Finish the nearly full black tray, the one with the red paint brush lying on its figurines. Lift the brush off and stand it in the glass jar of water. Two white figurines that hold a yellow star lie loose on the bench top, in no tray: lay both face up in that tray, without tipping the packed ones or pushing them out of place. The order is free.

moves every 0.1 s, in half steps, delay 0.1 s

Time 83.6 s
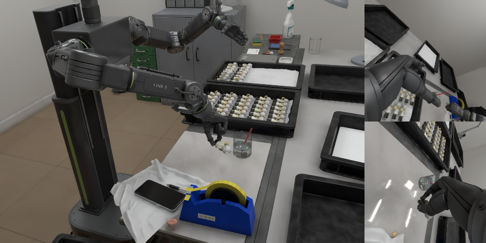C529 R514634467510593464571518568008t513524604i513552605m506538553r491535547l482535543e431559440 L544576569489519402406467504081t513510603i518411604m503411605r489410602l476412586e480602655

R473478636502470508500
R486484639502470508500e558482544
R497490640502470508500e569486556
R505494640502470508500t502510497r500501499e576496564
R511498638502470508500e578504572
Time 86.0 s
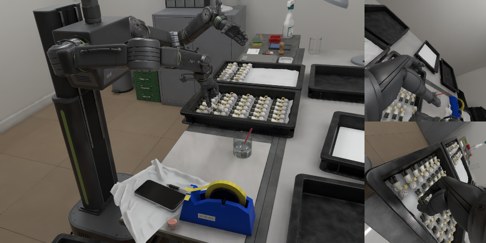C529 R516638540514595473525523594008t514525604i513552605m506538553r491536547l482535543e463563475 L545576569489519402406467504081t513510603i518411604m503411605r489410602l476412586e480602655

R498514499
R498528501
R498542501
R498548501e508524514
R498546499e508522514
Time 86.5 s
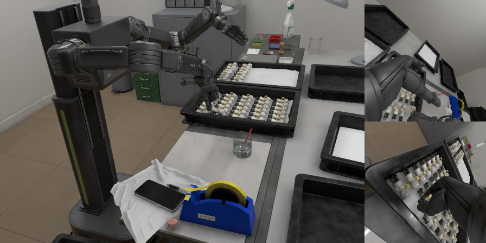C529 R516643540514595473525523594008t514525604i513552605m506538553r491536547l482535543e463566476 L545576569489519402406467504081t513510603i518411604m503411605r489410602l476412586e480602655

R498540501499500498500e505524509
R496532499e504520507
R496524499
hold
R498506499
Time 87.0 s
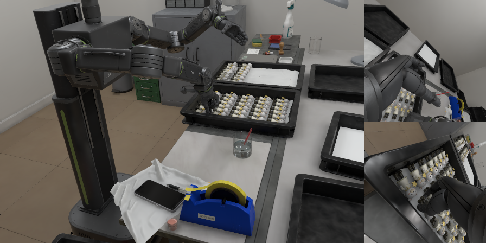C529 R516650540515595473525523594008t514525604i513552605m506538553r491536547l482535543e464569477 L545576569489519402406467504081t513510603i518411604m503411605r489410602l476412586e480602655

hold
hold
Rt500509498
hold
Rt500505499i501495499
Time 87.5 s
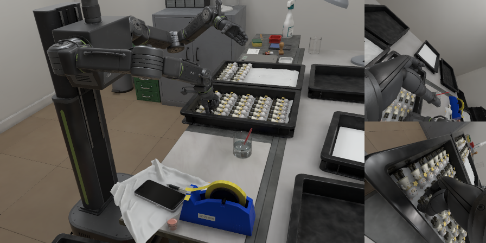C529 R516651540515595473525523594008t513524604i513552605m506538553r491536547l482535543e464570478 L545576569489519402406467504081t513510603i518411604m503411605r489410602l476412586e480602655

Rt501500500i500501500
Rt501499500
Ri500501500
Rt500498500i500502500
Rt500498500
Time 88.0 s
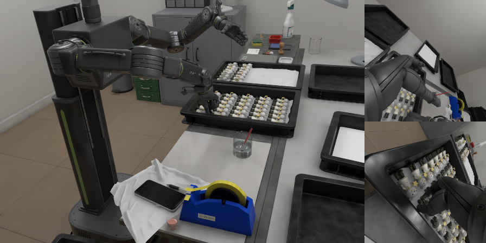C529 R516651540515595473525523594011t514522604i513555605m506538553r491536547l482535543e464570478 L545576569489519402406467504081t513510603i518411604m503411605r489410602l476412586e480602655

hold
Ri500502500m500499504r500499504l500499503
Rt499499500i500502500m500499506r500499503
Rm500499506r500498505l500498505
Rm499500505r500500503l500500503
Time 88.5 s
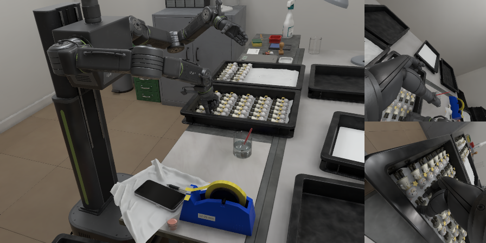C529 R516651540515595473525523594013t513521604i513557605m506536558r491535550l482534545e464570478 L545576569489519402406467504081t513510603i518411604m503411605r489410602l476412586e480602655

Rr500501503l500500502
Rr500500502l501500501
Rm500500501l500500501
Rm500500501l500500501
Rr500500501l500500501
hold
R498488499r500500501
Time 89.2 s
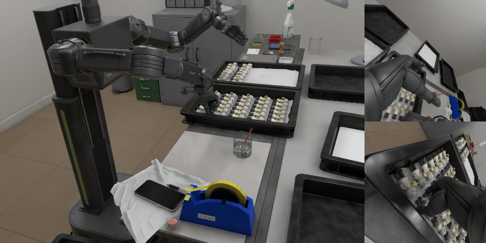C529 R516651540515595473525523594014t513520604i513558605m505536562r492534554l482533549e464570478 L545576569489519402406467504081t513510603i518411604m503411605r489410602l476412586e480602655

R498474499r500499501
R498454501
R496436499
R498420499
R496408495
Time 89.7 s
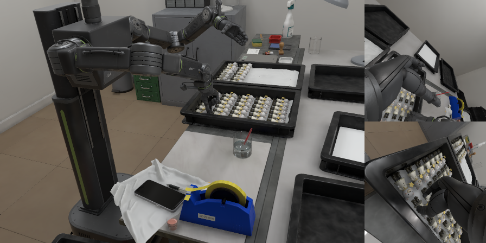C529 R516645540515595473525523594014t513520604i513558605m505536562r492534556l482533549e464567476 L545576569489519402406467504081t513510603i518411604m503411605r489410602l476412586e480602655

R499402490e486448485
R499400482e483448482
R498400478e480450481
R499404475e480458481
R498422478
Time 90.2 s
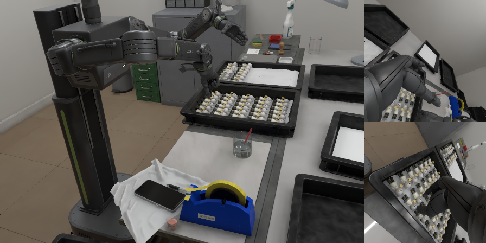C529 R516625538515595473525523594014t513520604i513558605m505536562r492534556l482533549e460556472 L545576569489519402406467504081t513510603i518411604m503411605r489410602l476412586e480602655

R500442484
R497466490
hold
hold
R498498499
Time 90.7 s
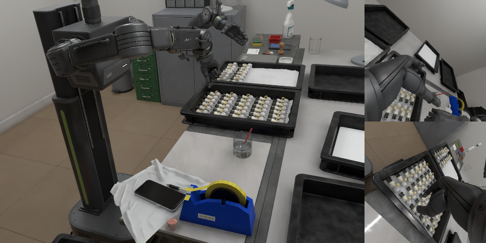C529 R516613535515595473525523594014t513520604i513558605m505536562r492534556l482533549e458551470 L545576569489519402406467504081t513510603i518411604m503411605r489410602l476412586e480602655

hold
hold
hold
hold
hold
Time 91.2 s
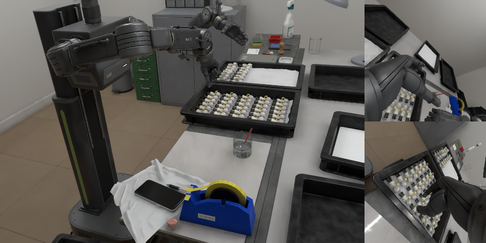C529 R516613535515595473525523594014t513520604i513558605m505536562r492534556l482533549e458551470 L545576569489519402406467504081t513510603i518411604m503411605r489410602l476412586e480602655

hold
hold
hold
hold
hold
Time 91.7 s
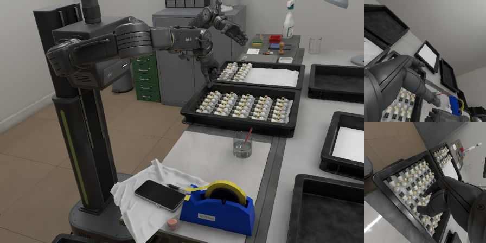C529 R516613535515595473525523594014t513520604i513558605m505536562r492534556l482533549e458551470 L545576569489519402406467504081t513510603i518411604m503411605r489410602l476412586e480602655

done
